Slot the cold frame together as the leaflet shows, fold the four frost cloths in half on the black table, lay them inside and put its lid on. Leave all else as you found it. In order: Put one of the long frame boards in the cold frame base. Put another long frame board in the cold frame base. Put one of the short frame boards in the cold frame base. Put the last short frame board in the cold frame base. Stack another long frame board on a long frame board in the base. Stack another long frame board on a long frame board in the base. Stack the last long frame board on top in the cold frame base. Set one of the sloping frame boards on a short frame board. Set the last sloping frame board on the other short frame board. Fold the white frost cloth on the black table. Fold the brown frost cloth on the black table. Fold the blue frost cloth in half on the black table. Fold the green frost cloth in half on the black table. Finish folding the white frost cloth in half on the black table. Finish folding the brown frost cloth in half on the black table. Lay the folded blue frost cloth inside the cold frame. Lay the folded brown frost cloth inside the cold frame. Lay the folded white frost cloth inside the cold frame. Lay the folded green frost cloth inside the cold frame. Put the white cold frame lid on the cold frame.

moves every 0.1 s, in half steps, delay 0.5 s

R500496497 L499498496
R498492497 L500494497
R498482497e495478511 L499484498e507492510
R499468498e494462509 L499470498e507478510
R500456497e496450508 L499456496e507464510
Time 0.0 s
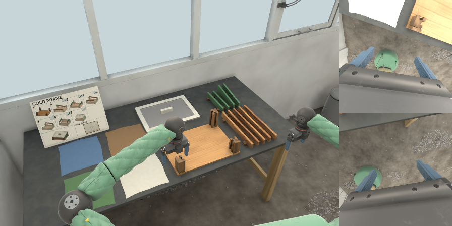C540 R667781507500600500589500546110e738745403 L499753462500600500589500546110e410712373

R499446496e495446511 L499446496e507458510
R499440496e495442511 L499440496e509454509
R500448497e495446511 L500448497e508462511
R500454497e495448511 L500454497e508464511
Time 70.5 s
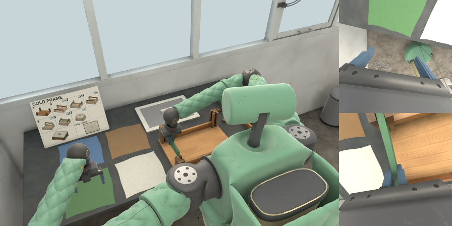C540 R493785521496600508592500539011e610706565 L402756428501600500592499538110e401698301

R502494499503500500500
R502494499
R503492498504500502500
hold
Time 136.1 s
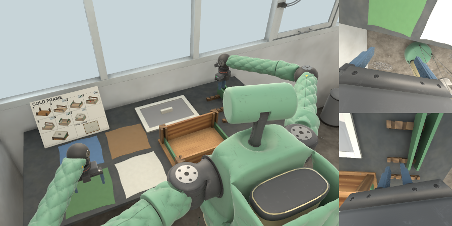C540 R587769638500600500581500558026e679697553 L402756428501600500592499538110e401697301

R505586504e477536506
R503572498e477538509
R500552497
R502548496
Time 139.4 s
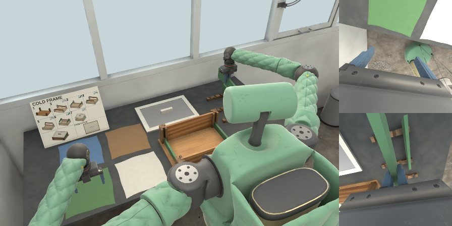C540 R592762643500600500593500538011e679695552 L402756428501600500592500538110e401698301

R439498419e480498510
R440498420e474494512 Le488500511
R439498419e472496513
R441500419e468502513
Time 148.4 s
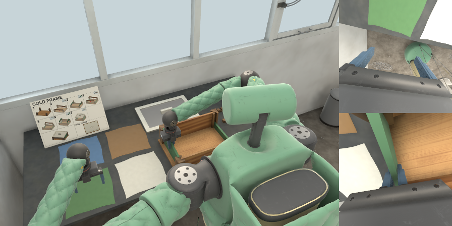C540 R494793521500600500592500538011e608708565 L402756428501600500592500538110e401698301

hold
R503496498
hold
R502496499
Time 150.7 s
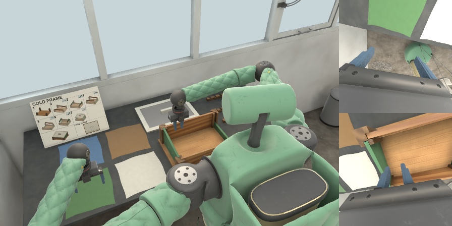C540 R509769539500600500592500538029e633694565 L402756428501600500592500538110e401699301

R568502577e555504487
R566496578e554502486
R569494578 Le491500511
R569498576
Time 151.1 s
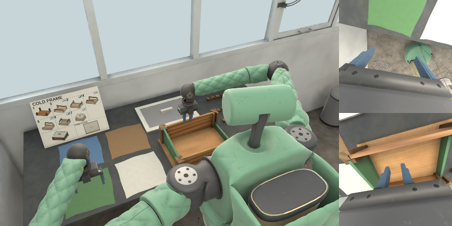C540 R523769555500600500592500538029e649694562 L402756428501600500592499538110e401698301

R569494578
R569502578
R568498577
R569498578
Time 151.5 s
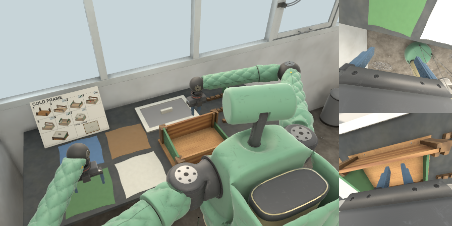C540 R537769571500600500592500538029e662694559 L402756428501600500592500538110e401699301

R569496578e525502490
R569496578e519498492
R567496580e519498492
R569498578
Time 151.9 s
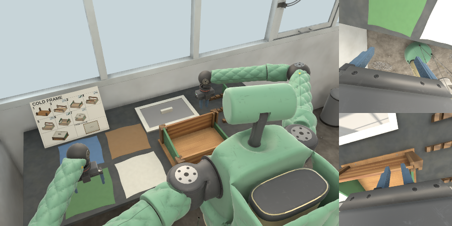C540 R551769588500600500592500538029e673695555 L402756428501600500592500538110e401698301

R569496578
R571500577
R569498578
R568496577e500504500
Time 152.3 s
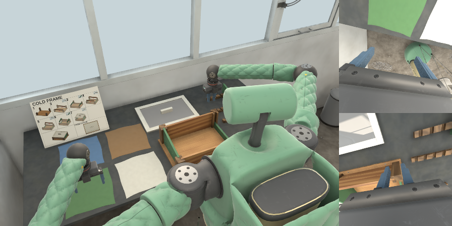C540 R565769604500600500592500538029e679695552 L402756428501600500592500538110e401699301

R567496575e492498503
R568496577e489500505 Le489498513
R566498578e484510509
R567496580e483504507
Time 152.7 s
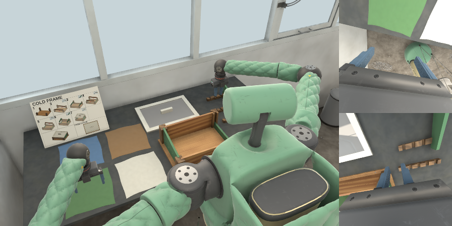C540 R579769620500600499592500538029e683696550 L402756428501600500592500538110e401698301

R569514576e478514511
R564522572e473522514
R545548552e469526515
R531582532e471538511
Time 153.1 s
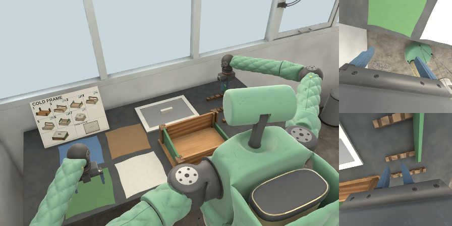C540 R592768637500600499592500538029e683696550 L402756428501600500592500538110e401698301

R514592512e472542513 Le488504511
R507588503e476542508
R503576498e475542510 Le488510511
R502556499e475530510
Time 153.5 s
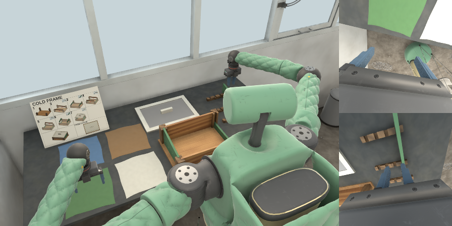C540 R606772652500600499592500538029e680699552 L402756428501600500592500538110e401698301

R502548496e479528508
R500536497e479524508
R502532499e477522509
R502528499e479520508
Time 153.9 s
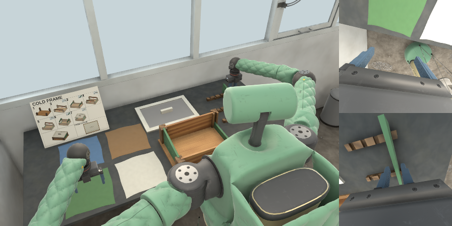C540 R608791655500600499592500538029e677706553 L402756428501600500592500538110e401698301

R502514499
hold
hold
R502496499500500500470
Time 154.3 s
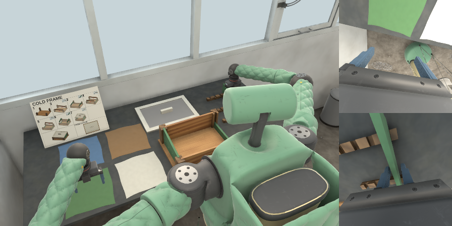C540 R608801655501600500592500538029e676710553 L402756428501600500592500538110e401698301

hold
hold
hold
hold
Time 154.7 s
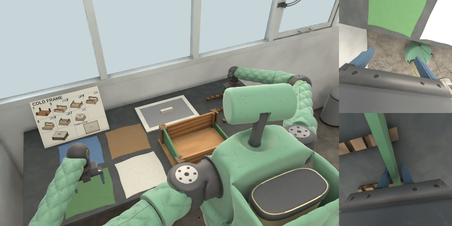C540 R608804655501600500592500538029e675711554 L402756428501600500592500538110e401699301

hold
R503486498
R503470498
R502454499
R502440499
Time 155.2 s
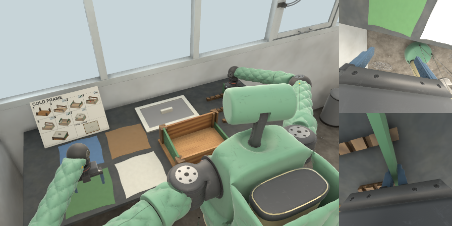C540 R608804655500600500592500538011e675711554 L402756428501600500592500538110e401699301

R502424499e498470501
R502408499e500464500
R502400499e498462504 Le487500512
R500398497e498464501
R497396490e502466499
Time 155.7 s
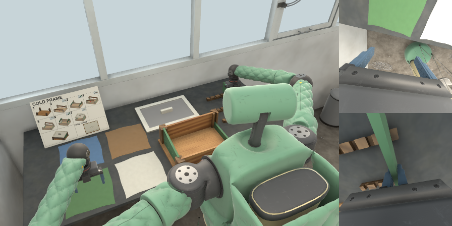C540 R608797655501600500593500538012e677708553 L402756428501600500592500538110e401699301

R494400477e508466494
R487432448e522478489 Le494502512
R480462421e535488480
R474482403e536492481 Le492492513
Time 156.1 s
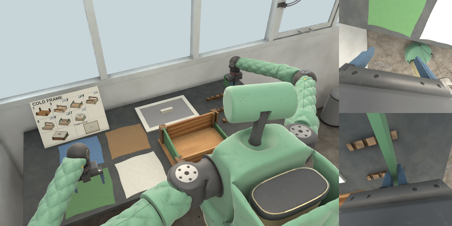C540 R608779655501600500592499538011e680700552 L402756428501600500592500538110e401698301

R473496398e533498481
R471498398
R471502398
R471500398
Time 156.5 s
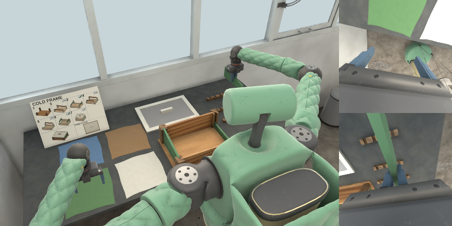C540 R606762648501600500592499538011e686693548 L402756428501600500592499538110e401699301

R472500399
R472500399e515496489
R471500398 Le491496511
R469498396
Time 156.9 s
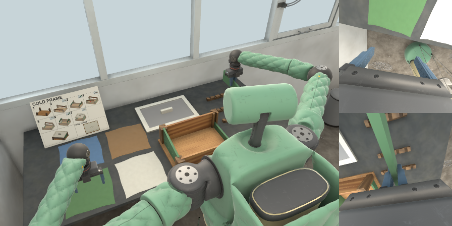C540 R599761627501600500592499538011e695693543 L402756428501600500592500538110e401699301

R472498399
R472502399
R472500399
R472498399
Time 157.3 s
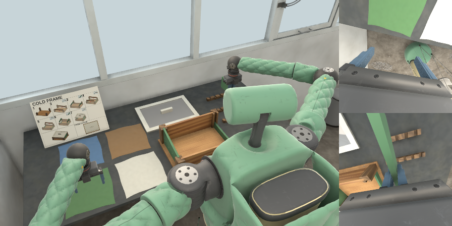C540 R594761610501600500592499538011e699693540 L402756428501600500592500538110e401699301

R473498401
R472498399
R474502403e487498509
R479516419
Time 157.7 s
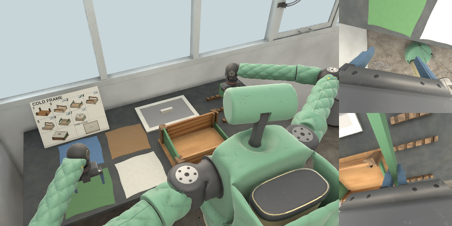C540 R586761586501600500592499538011e703693538 L402756428501600500592499538110e401698301

R485530442
R494536467
R499528488
R503514498
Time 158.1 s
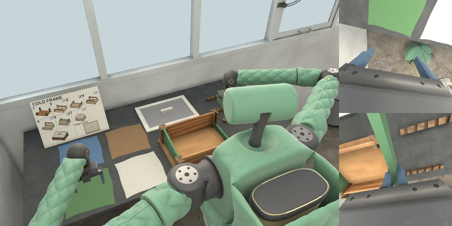C540 R580761566501600500592499538011e702693538 L402756428501600500592499538110e401698301

hold
R503498498
R502498499
hold
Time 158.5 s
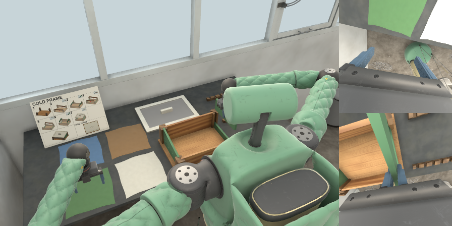C540 R577767555501600500592499538011e700695540 L402756428501600500592499538110e401698301

hold
R503498500
R503498500
R503498500
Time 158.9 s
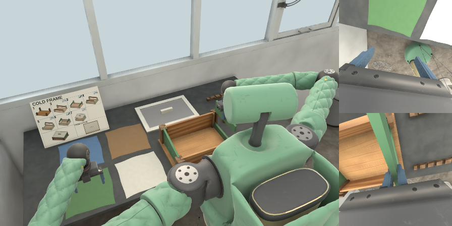C540 R577769555501600500592499538011e701696540 L402756428501600500592500538110e401698301

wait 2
R502502499
R502506499
R503508498
R504508499
hold
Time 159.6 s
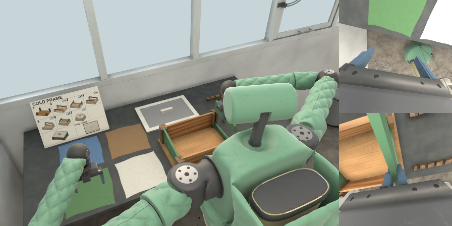C540 R577769556501600500592499538011e700696540 L402756428501600500592500538110e401698301

hold
hold
hold
hold
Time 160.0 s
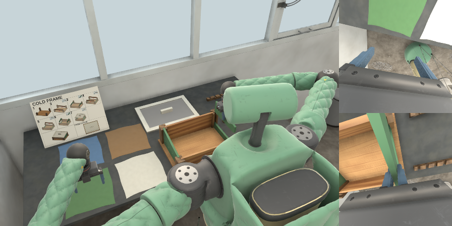C540 R577771555501600500592499538011e700696540 L402756428501600500592499538110e401698301

hold
R500496497
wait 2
R504498499
hold
R504502499
R503506500
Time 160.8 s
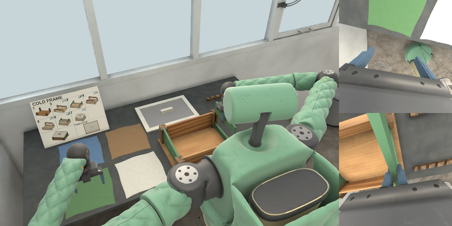C540 R577771555501600500592499538011e700697540 L402756428501600500592500538110e401698301

R503508500
R502508499
R503508498
R503508498
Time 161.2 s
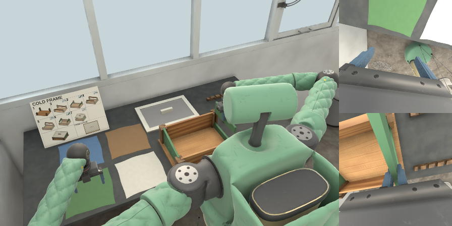C540 R577771555501600500592499538011e700697540 L402756428501600500592499538110e401698301

hold
hold
hold
R502510499
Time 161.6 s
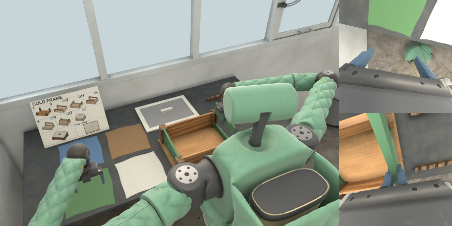C540 R577773556501600501593499538012e700697540 L402756428501600500592499538110e401698301

R502518499
R503524498e490506510
R503524500e490504507
R501524502
R501520502
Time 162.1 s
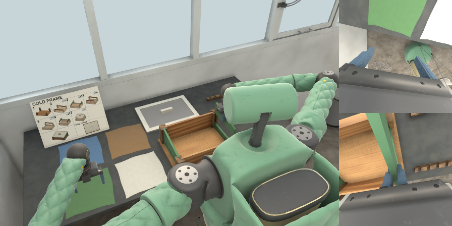C540 R577774555500600501592499538012e700698540 L402756428501600500592499538110e401698301

hold
R502506503
hold
hold
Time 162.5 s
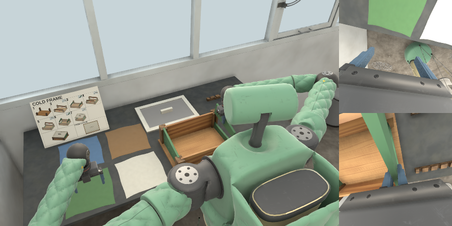C540 R577779555500600501592499538012e700699540 L402756427501600500592500538110e401698302

R503500500
R505500496496500498500
R504502495493500497500
R502504496493500497500
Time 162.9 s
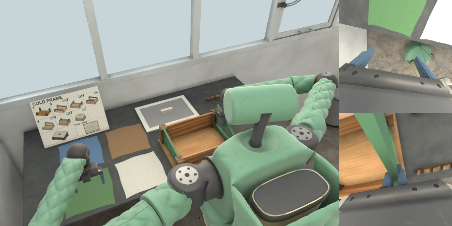C540 R577781555500600501592500538012e700700540 L402756428501600500592499538110e401698302

R503502498493500497500
R503502498493500497500
R503502498493500497500
R503504498495500496500
R502504499495500496500
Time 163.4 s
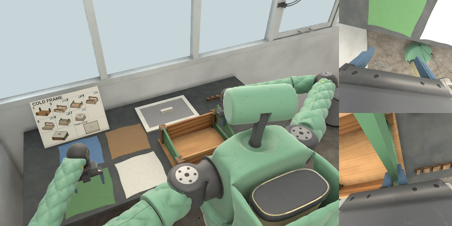C540 R577782554501600498592500538011e699700541 L402756428501600500592500538110e401698301

R502504499493500497500
R502504499493500497500
R504504499494500499500
hold
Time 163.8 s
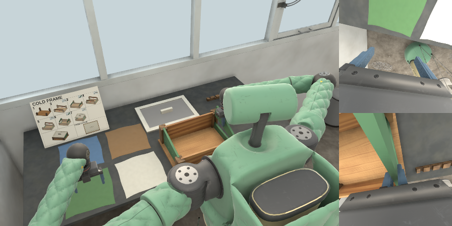C540 R577782554503600493592500538011e698701542 L402756428501600500592500538110e401698301

hold
R503500498499500498500
hold
hold
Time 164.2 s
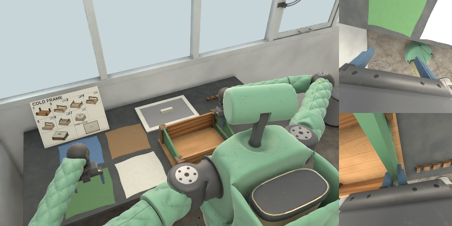C540 R577783554505599489592499538011e696701542 L402756428501600500592499538110e401698301

R503504500496500498500
R503508500493500497500
R504512499492500496500
R503512498492500496500
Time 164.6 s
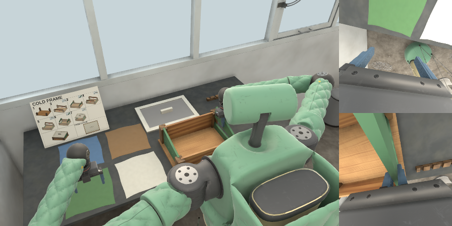C540 R577784554505599488592499538011e696701543 L402756428501600500592500538110e401698301

R503512500492500496500
R503514500493500497500
R503514500493500497500
R503516500495500496500
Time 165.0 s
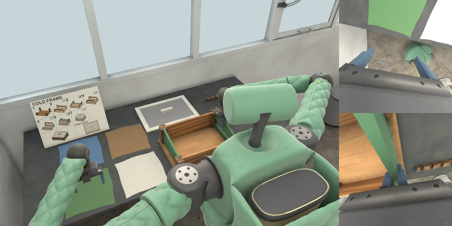C540 R577784554506599486592500538011e695701543 L402756428501600500592499538110e401698301

R503516500
R503518498e486502508
R503518498
R503518500
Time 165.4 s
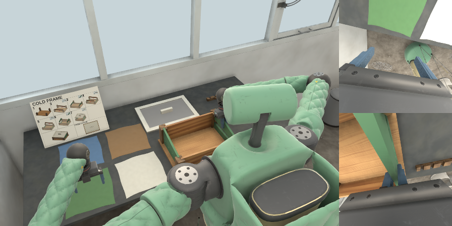C540 R577787554509597479592500538011e693703545 L402756428501600500592499538110e401698301

R504518499
R503514498
R503508498
R502506499
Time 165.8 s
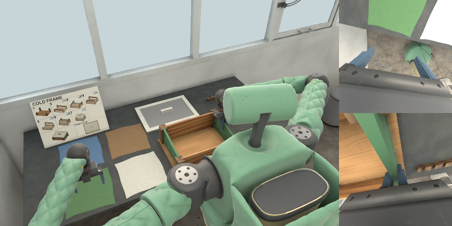C540 R577791554510597477592499538011e691703546 L402756428501600500592500538110e401698301

hold
hold
R503504500500500500528
hold
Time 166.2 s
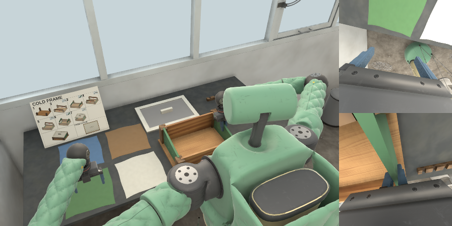C540 R577793554510597478592499538011e691705546 L402756428501600500592499538110e401698301

R503502500
hold
R502486499
R502470499
R500450500
R498438501
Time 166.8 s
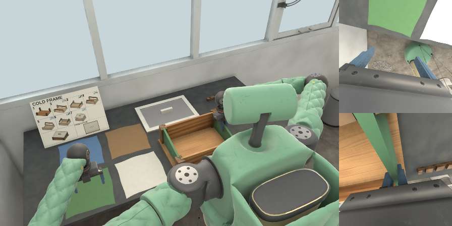C540 R577794554510597478592499538028e691705546 L402756428501600500592499538110e401698301

R497426502502494503500e503468500
R494420502507486507500
R492432499511478509500
R491452494514474509500
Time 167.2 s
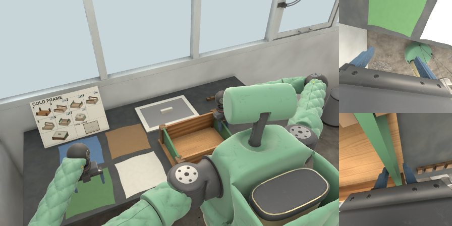C540 R577790555511597478592499538039e692703545 L402756428501600500592500538110e401698301

R491462494515474511500
R491466494515474511500
R490470497514476509500
R492474496510482507500
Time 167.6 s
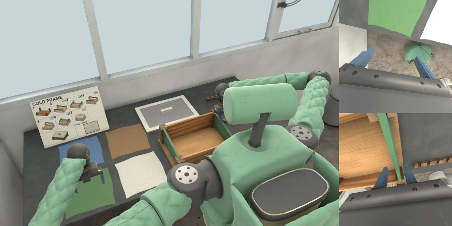C540 R576775555509598482590500544039e694697544 L402756428501600500592499538110e401698301

R495480496507488507500
R499488498505492504500
R502494499504496502500
hold
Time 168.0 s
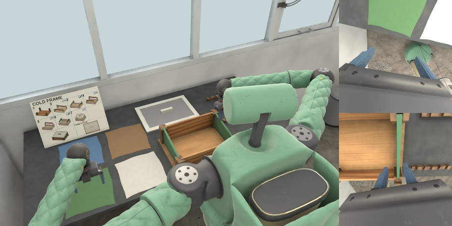C540 R573768554504600494580501561039e696695543 L402756428501600500592500538110e401698301

hold
hold
L506496501
L508496504 B500501502
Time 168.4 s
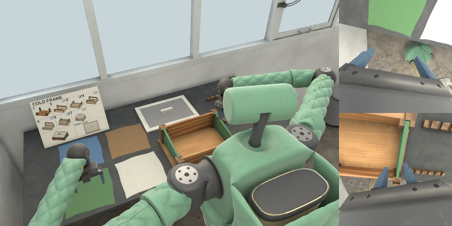C540 R572764554501600499574500567039e696694542 L402756428501600500592499538110e401698301

L513498511500502500500 B501503505
L516498518500504500500 B502505507
L519498523500504500500 B502507509
L524498530500506500500 B503508512
L529498533500506500500 B503510515
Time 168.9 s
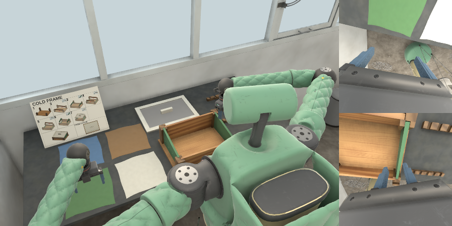C540 R572764554500600500574500567039e696694542 L402756428501600500592500538110e401698301

L535496539500506500500 B503511517
L538496542500506500500 B504512518
L541496547500508500500 B505513520
L545496552500510500500 B505515521
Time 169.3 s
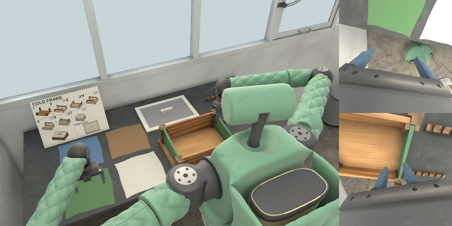C540 R566764554500600500573500569039e689694546 L402756428501600500592500538110e396698302

L546498553502510499500 B504515522
L549498554503508500500 B504516523
L549498554501508502500 B505516524
L550496555500510500500 B505516524
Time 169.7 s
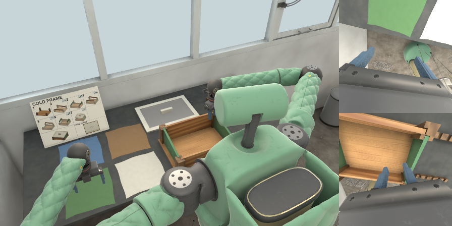C540 R553764553500600500569500572039e676694551 L402756428501600499592500538110e388698303

L549496558500510500500 B505516525
L549496558500510500500 B505516524
L548496556500510500500 B505516524
L547498555500510500500e456502589 B505516523
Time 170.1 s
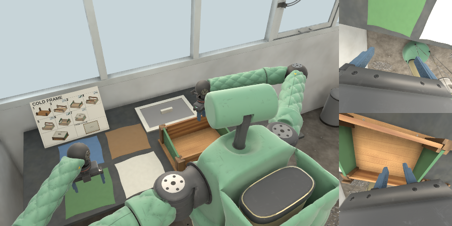C540 R536764550501600500564500577039e658694557 L402756428500600500592500538110e379698304

Re491500501 L546498550500508500500e460496585 B505515523
L545496549502508499500 B504514521
L541496547500508500500 B504513520
L538494542500508500500 B504512517
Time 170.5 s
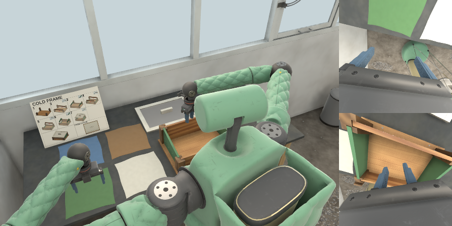C540 R518764547501600500559500581039e640694562 L402756428500600500593500538110e369700306

L533496538500506500500 B503511516
L528498532500504500500 B503509514
L524498527500504500500 B503507512
L521496522500504500500 B502506509
